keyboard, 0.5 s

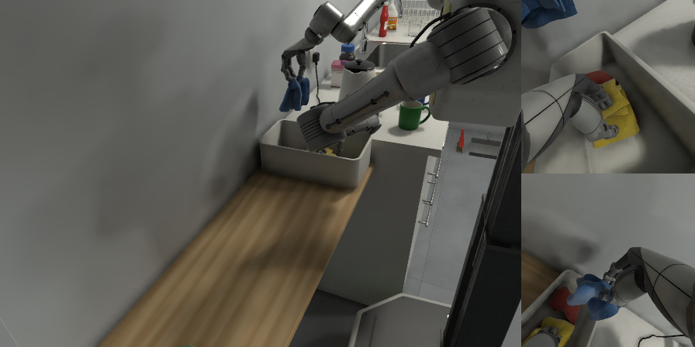R 88 486 1353, 0 100 0, -91 1 41, 8, tips 16 37 135, 25 61 135, 7 61 135, -11 55 132. L 212 746 1285, 16 98 8, 88 -11 -45, 40, tips 14 -22 134, 25 -79 135, 7 -79 135, -11 -79 132. Camera 818, -3 54 84, 100 6 0

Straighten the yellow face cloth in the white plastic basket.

R> x7 L> d12 f7 s5
